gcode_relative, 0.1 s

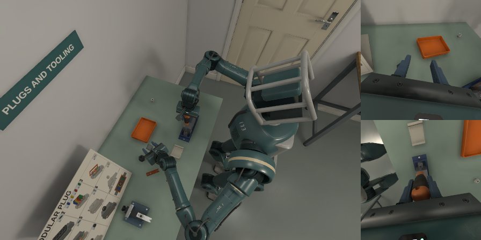R 382 5 207, 1 -1 -100, 100 0 1, 33. L 535 196 123, 71 -41 -57, -49 -87 1, 50. Base. Camera 257 521 1096, 15 -48 -86, -94 -33 2

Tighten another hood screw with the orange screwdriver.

T1 G91 G1 X0.0 Y0.0 Z0.0 A0.0 B0.0 C11.3 S0.0
T2 G91 G1 X0.0 Y0.0 Z0.0 A0.0 B0.0 C0.0 S50.6
